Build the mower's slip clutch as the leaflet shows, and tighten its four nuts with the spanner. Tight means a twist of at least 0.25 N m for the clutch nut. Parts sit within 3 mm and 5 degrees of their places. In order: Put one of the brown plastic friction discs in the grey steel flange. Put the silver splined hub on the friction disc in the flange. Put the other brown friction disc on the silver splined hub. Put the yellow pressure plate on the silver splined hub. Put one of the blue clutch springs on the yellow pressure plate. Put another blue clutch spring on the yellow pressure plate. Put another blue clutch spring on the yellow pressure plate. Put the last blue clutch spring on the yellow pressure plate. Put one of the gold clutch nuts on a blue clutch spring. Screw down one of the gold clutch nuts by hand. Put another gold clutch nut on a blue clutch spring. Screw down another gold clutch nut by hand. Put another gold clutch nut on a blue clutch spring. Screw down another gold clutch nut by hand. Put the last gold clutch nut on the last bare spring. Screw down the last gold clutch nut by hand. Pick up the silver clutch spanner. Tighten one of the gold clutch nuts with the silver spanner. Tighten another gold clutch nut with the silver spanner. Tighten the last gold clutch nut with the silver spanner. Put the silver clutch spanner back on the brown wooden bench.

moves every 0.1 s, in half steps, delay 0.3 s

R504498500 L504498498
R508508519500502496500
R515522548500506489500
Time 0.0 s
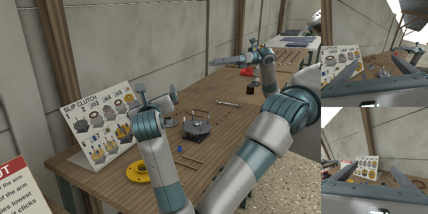C523 R560572549400507501503530595128e660641573 L491576453505507600593462498128e516649371

R524540581500508483500
R532552604500510478500
R535560618501512476500
R537562623500514474500
R535564624500514474500
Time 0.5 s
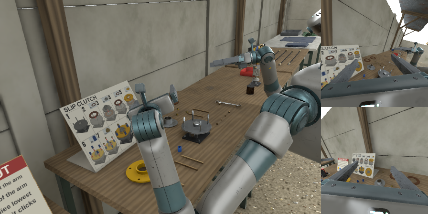C523 R563578561401516504509530595128e669639576 L491576453505507600593462498128e516649371

R537562623499514472500
R537562623499514472500
R538562625499514472500
R538562625500514474500
R538562625500514474500
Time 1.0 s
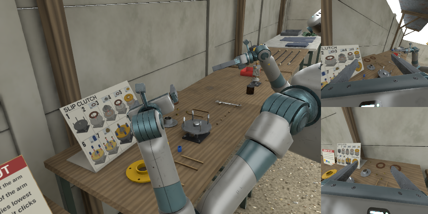C523 R570591587407535514524526594128e684635580 L491576453505507600593462498128e516649371

R539562622500514474500
R539562622502516473500
R539562622502516473500
R539560622501516471500
R539560622499514472500
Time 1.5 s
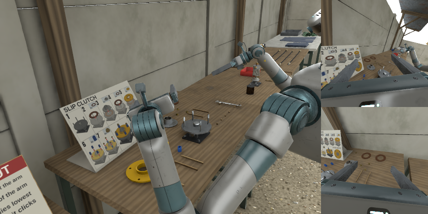C523 R578605614417552522537521591128e692629582 L491576453505507600593462498128e516649371

R541558622500514474500
R537552608501512476500
R530542585501510480500
R520526554501508487500
R511514526 L502498499
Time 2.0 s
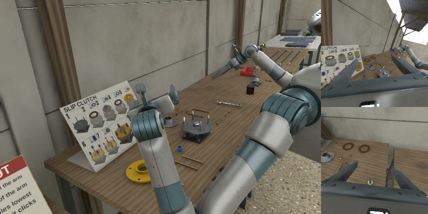C523 R586618640432567529549512586128e692622585 L491576453505507600593462498128e516649371

R504502509
hold
hold
hold
hold
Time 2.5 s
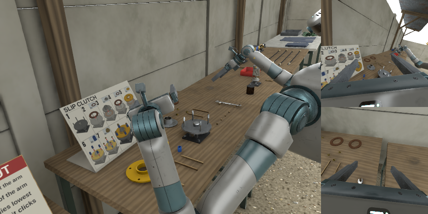C523 R588622647437571532553509585128e690620586 L491576453505507600593462498128e516649371

hold
R504496498
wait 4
B500498503
B499492511
B499483523
B499474535
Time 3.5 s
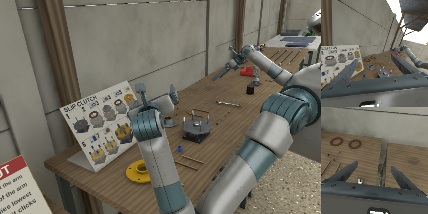C523 R588622647437571532553509585128e690620587 L491576453505507600593462498128e516649371

R507500502 B499466545
B498459555
B499453563
B499449570
B500445575
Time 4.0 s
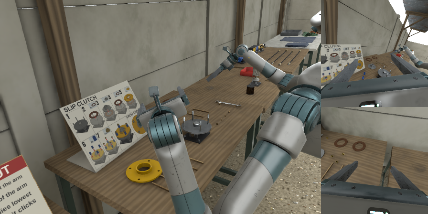C523 R574622646434571524543509590128e681620600 L500576442493507600592462509128e538649363

B500442579
B500441581
B499441581
B499442579
B499445575
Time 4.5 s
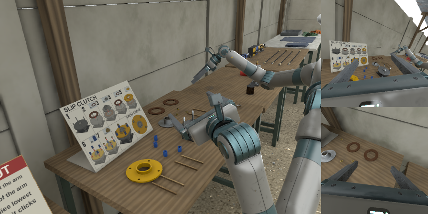C523 R542622638430571506517509598128e656620622 L525576421467507594586462533128e584649355

B500449570
B499454563
B499460555
B499467546
B499475535
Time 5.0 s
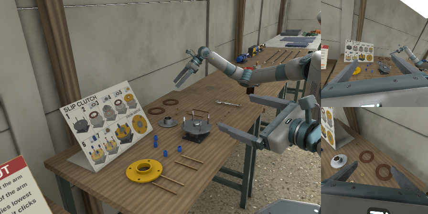C523 R513622621431571486490509599128e628620637 L555575408442507581574462556128e629649360

B499483523
B499492511
hold
hold
hold
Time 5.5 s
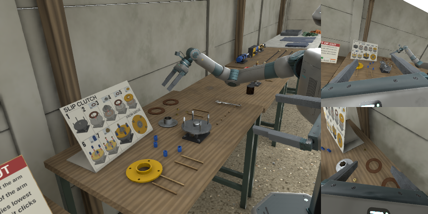C523 R500622610433571477477509597128e615620640 L571575405432507573566462565128e647649365

hold
hold
E496501
E476506
E445514
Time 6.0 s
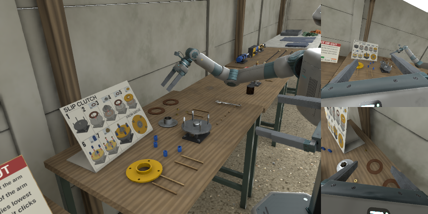C523 R500622610433571477476509597128e615620640 L571576404432507573566462565128e647649365

E413522
E394527
E393527
E414522
E447513
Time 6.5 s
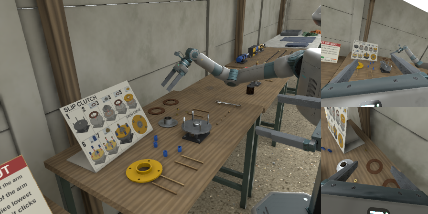C523 R500622610433571477476509597128e615620640 L571576405432507573566462565128e647649365

hold
hold
hold
hold
hold
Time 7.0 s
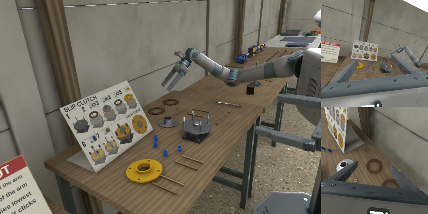C523 R500622610433571477476509597128e615620640 L571576405432507573566462565128e647649365

hold
R511516526503504493500
R523536555508508486500
R535558587510512478500
R542570602513514473500
R543574610513514471500
R543570608513514471500
